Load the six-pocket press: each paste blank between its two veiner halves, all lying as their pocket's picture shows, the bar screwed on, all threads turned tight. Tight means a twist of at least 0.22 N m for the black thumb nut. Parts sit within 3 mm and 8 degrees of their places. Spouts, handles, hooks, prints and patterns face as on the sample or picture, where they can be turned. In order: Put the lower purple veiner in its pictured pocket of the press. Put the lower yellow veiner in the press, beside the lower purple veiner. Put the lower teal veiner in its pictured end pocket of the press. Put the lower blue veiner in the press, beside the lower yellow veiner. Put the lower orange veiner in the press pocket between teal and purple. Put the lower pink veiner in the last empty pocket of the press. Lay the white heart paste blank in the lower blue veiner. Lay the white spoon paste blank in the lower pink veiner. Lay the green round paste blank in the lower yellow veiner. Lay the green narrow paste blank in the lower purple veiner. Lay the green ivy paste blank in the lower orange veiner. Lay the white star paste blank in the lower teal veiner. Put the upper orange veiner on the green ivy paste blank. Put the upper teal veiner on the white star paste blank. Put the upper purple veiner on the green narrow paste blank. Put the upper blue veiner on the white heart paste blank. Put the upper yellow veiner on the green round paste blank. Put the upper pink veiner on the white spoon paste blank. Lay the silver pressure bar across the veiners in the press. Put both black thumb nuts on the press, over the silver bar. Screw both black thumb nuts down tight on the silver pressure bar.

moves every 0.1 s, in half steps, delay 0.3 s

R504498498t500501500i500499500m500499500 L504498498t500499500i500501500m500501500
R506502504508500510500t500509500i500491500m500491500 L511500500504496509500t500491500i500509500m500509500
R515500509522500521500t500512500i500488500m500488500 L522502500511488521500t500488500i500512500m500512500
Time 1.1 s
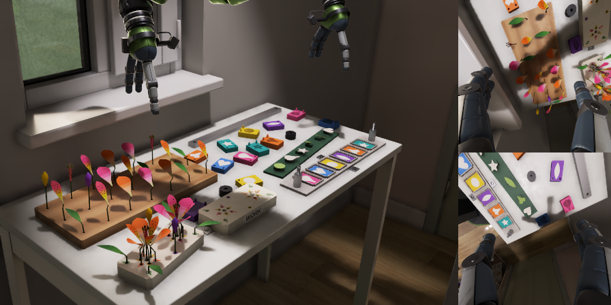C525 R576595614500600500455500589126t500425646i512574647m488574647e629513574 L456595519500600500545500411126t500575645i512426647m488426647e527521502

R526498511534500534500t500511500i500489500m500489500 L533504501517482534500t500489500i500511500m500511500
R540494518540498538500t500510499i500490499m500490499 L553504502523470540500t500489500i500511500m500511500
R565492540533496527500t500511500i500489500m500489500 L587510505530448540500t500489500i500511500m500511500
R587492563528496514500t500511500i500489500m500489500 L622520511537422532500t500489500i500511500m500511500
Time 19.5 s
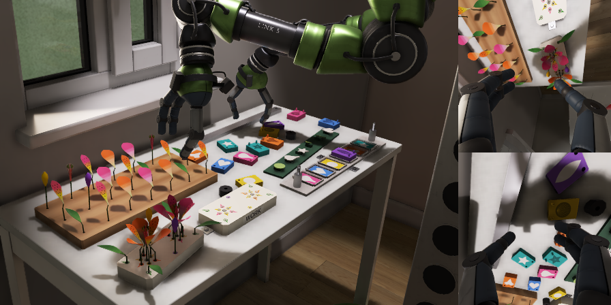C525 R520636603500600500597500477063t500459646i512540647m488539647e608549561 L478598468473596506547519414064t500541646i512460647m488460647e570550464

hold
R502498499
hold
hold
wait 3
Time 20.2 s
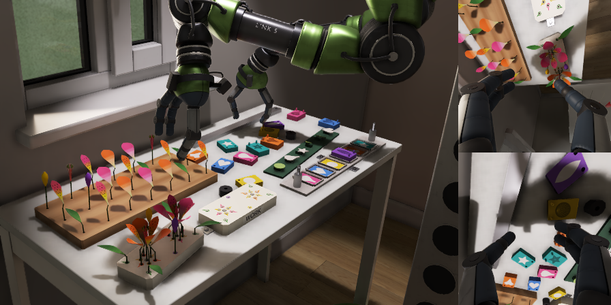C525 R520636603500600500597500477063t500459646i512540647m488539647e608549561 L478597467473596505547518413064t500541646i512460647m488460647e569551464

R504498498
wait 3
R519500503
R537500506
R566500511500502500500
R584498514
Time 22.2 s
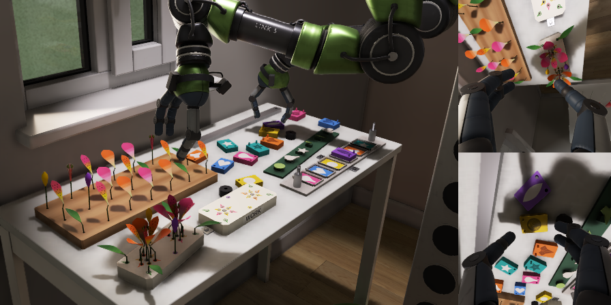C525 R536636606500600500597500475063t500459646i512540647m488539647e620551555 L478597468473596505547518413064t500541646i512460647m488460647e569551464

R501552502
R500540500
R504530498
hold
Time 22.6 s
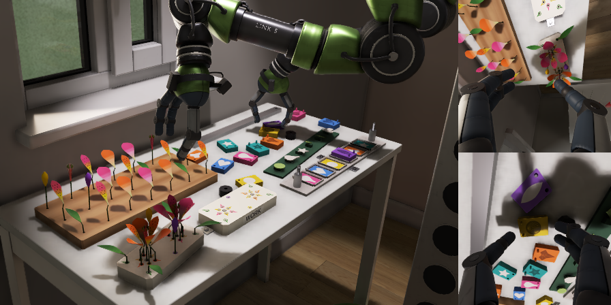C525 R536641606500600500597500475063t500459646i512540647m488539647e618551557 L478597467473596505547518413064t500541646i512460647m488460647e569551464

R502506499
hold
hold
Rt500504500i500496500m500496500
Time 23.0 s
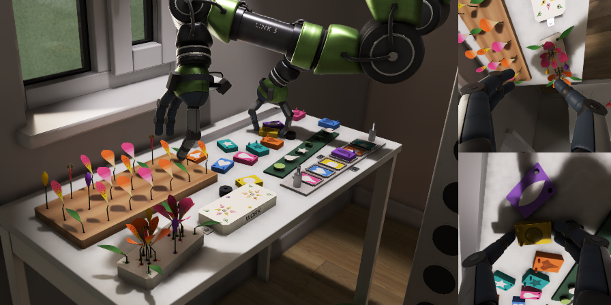C525 R536647606500600500597500475063t500459646i512540647m488539647e616550558 L478597468473596505547518413064t500541646i512460647m488460647e569551464

Rt500505500i500495500m500495500
Rt500505500i500495500m500495500
Rt500504500
Rt500512498i500491499m500491499
Rt500518495i500487497m500486497
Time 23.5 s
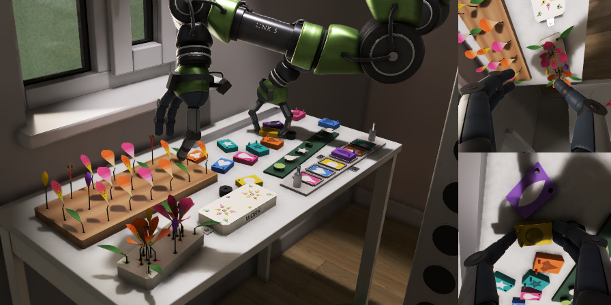C525 R536647606500600500597500475057t500463646i512537647m488536647e615550558 L478597468473596505547518413064t500541646i512460647m488460647e569551464

R502496499t500514497i500488498m500488498
R502484499t500511498i500490498m500490498
R501464497500498500500t500508499i500492499m500492499
R507440491500486500500t500506499i500494499m500494499
R517426478500468500500t500505499i500495499m500495499
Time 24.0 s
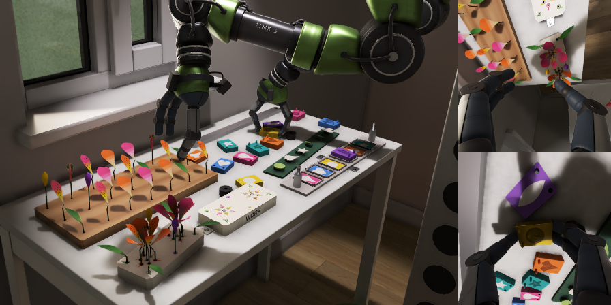C525 R536647606500600500597500475052t500466645i512535647m488535647e615550558 L478597468473596505547518413064t500541646i512460647m488460647e569551464

R533440460500438500500t500504500
R547464441500410500500
R558486426498388501500t500506499
R563496417498374501500t500508499
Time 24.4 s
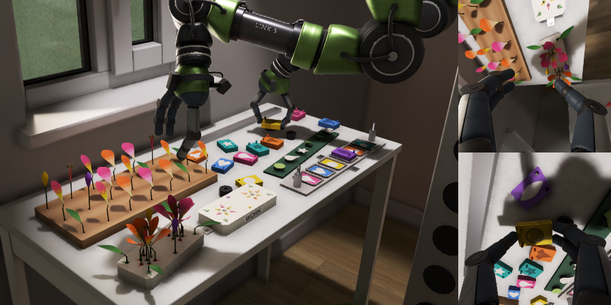C525 R537638604500600500599500484053t500465645i512535647m488535646e619551556 L478597468473596505547518413064t500541646i512460647m488460647e569551464

R564498414498368501500m500495500
R565498412498364501500t500507499
R567498411498364501500
R569498410498362501500
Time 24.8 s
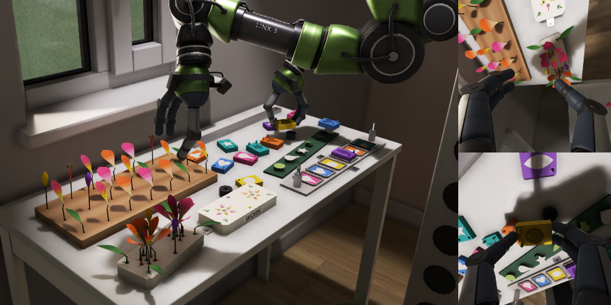C525 R546636593501600501591499542053t500465645i512534646m488534646e626552551 L478597467473596505547518413064t500541646i512460647m488460647e569551464

R569500410497364499500t500506499
R569500410497364499500t500505499m500495499
R569500410497364497500i500496500
R569500412499366498500
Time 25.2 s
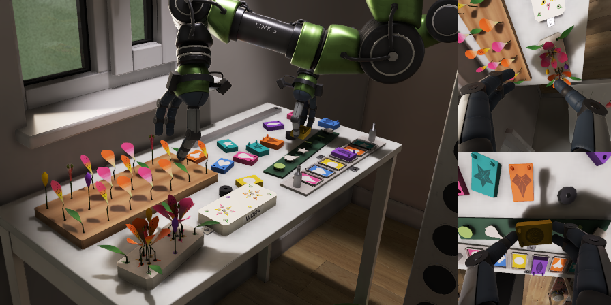C525 R556635579499600501537499593053t500465645i512535646m488535647e630552549 L478597468473596505547518413064t500541646i512460647m488460647e569551464

R563500419499374498500t500506499
R557502428499388498500i500495499
R543510447499416498500
R530520463499444498500
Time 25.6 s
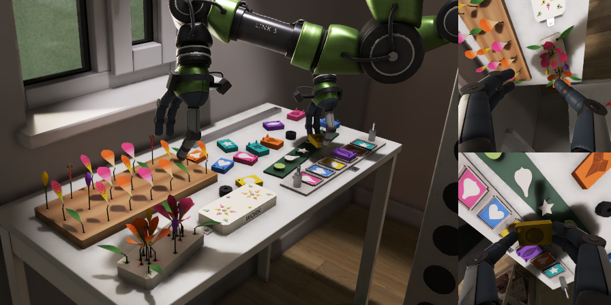C525 R566635565499600501465499594053t500465645i512535647m488535647e634551547 L478597468473596505547518413064t500541646i512460647m488460647e569551464

R518518481499470498500
R510512492
hold
hold
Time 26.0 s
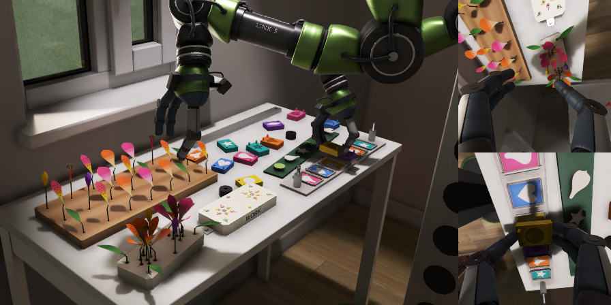C525 R573637556500600500427500568053t500465645i512535646m488535647e638551547 L478597467473596505547518413064t500541646i512460647m488460647e569551464

hold
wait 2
R501512497
R498524496
R498532496
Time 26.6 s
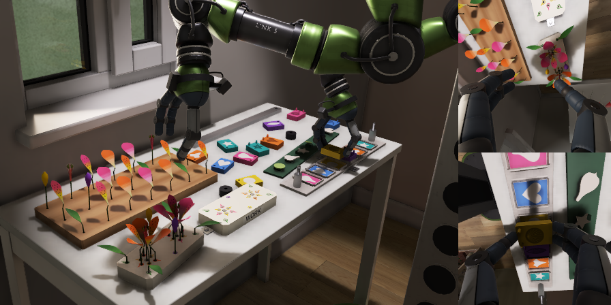C525 R574638556500600500424500566053t500465645i512535646m488535647e638551548 L478597467473596505547518413064t500541646i512460647m488460647e569551464

R499530498
R502526499
R502520499
hold
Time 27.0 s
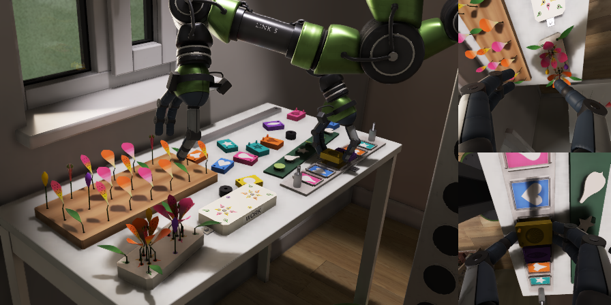C525 R573642555500600500425500566053t500465645i512535646m488535647e637551548 L478597467473596505547518413064t500541646i512460647m488460647e569551464

R502506499501500502500
hold
hold
hold
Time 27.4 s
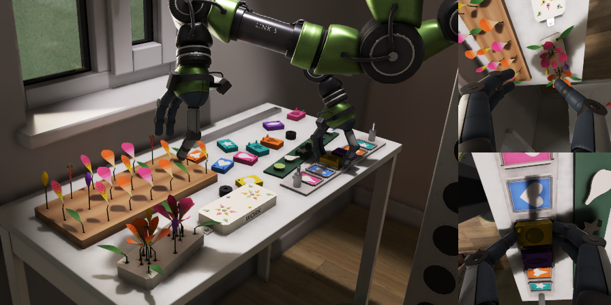C525 R573645555500600500425500566053t500465645i512535646m488535647e635551548 L478597467473596505547518413064t500541646i512460647m488460647e569551464

Rt500505500i500496500m500496500
Rt500502500i500499500m500499500
R502498499t500499500i500501500m500501500
Rt500498500i500502500m500502500
Rt500497500i500503500m500503500
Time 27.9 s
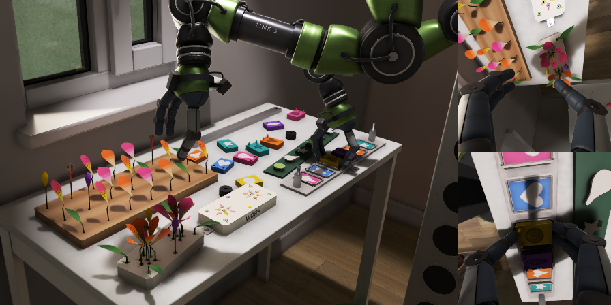C525 R573645555500600500425500566053t500465645i512535646m488535647e635551548 L478597467473596505547518413064t500541646i512460647m488460647e569551464

Rt500496500i500504500m500504500
Ri500503500m500503500
hold
R500496500
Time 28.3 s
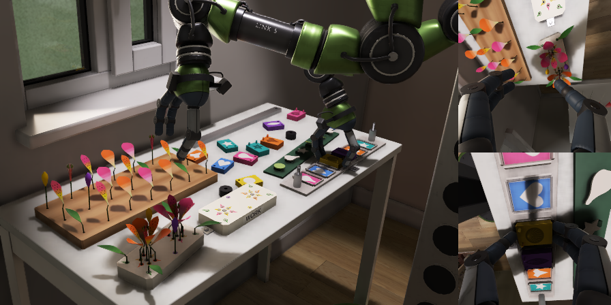C525 R573645555500600500425500566057t500463646i512537647m488537647e635551548 L478597467473596505547518413064t500541646i512460647m488460647e569551464

R500484500
R500468500500498500500
R494456502501486502500
R487452505502470504500
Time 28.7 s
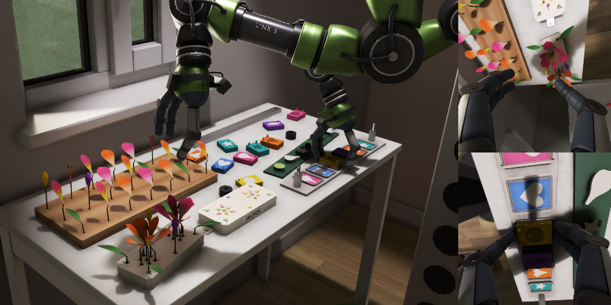C525 R573645555500600500425500566063t500460645i512539647m488539647e635551548 L478597467473596505547518413064t500541646i512460647m488460647e569551464

R469462513504442509500
R452478520505414513500
R438490524505392513500
R433496526507380506500
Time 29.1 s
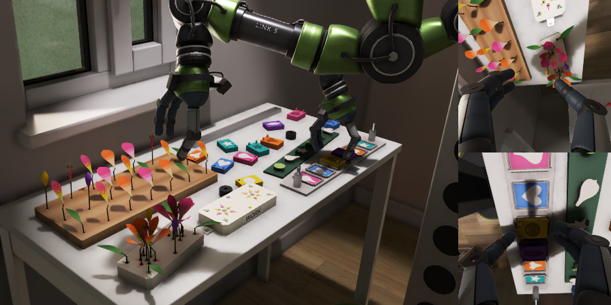C525 R572639556498600501419498558063t500460645i512539647m488539647e637551548 L478597467473596505547518413064t500541646i512460647m488460647e569551464

R427496528504374494500
R427498528505370485500
R425498527505370485500
R427498527504370490500
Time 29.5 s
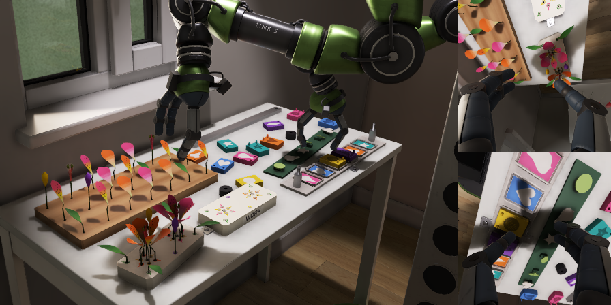C525 R562637560492600501400492505063t500460645i512539647m488539647e631552550 L478597467473596505547518413064t500541646i512460647m488460647e569551464

R429496528502370495500
R429496528502370499500
R430496530502370499500
R429496528503368501500
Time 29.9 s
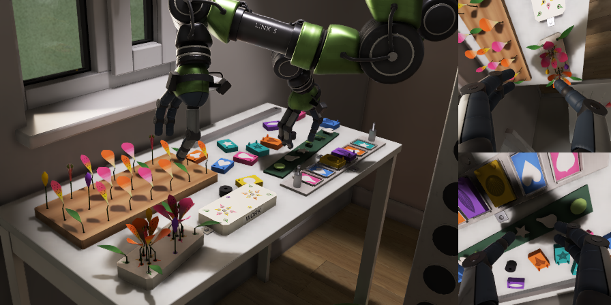C525 R550637565499600499421499438063t500460645i512539647m488539647e619551551 L477598468473596505547518413064t500541646i512460647m488460647e569551464

R429498528503368501500
R430498530501370502500
R436498527501380502500
R441496525502394504500
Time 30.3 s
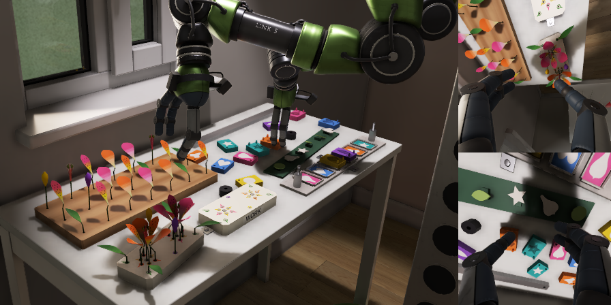C525 R538636569500600499482499402063t500460645i512539647m488539647e616551550 L478597467473596505547518413064t500541646i512460647m488460647e569551464

R456498519502420504500
R471498512500446504500
hold
R494498502499486503500
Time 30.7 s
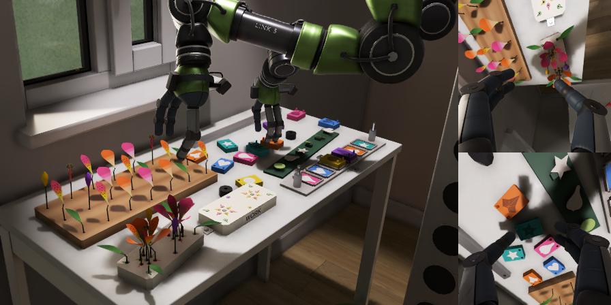C525 R528636573501600500545499411063t500460645i512539647m488539647e616551551 L478597467473596505547518413064t500541646i512460647m488460647e569551464

R501498502501496502500
hold
hold
hold
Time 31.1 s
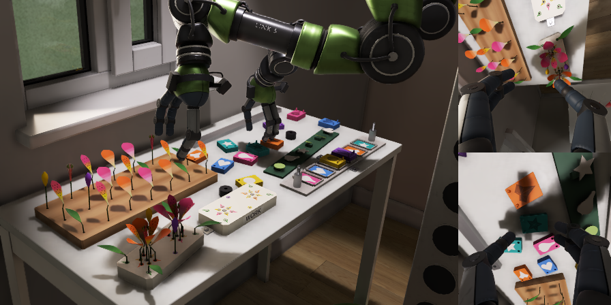C525 R525636575500600500560500420063t500460645i512539647m488539647e616551551 L478597467473596505547518413064t500541646i512460647m488460647e569551464

hold
R502522499
R504544498
R504556498499500498500
R504552498
